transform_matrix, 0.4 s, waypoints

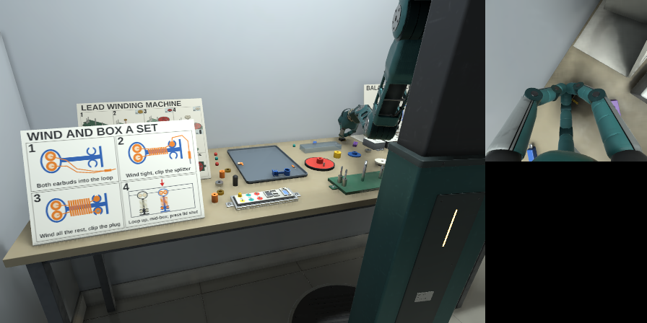R 648 -160 34, 56 -16 -81, -82 -22 -53, 0, tips 0 -8 153, 7 4 153, -7 4 153. Base. Camera -623 534 468, 91 -13 -40, -13 -99 1
matrix: 0.092 -0.821 0.564 0.648 -0.964 -0.216 -0.157 -0.160 0.251 -0.529 -0.811 0.034; gripper: 0.000; thumb: 0.000 -0.008 0.153; index: 0.007 0.004 0.153; middle: -0.007 0.004 0.153
base: 0.000 0.000 0.000

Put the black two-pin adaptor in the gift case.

matrix: 0.092 -0.819 0.566 0.648 -0.963 -0.217 -0.158 -0.159 0.252 -0.531 -0.809 0.028; thumb: 0.000 -0.005 0.151; index: 0.002 0.001 0.150; middle: -0.002 0.001 0.150
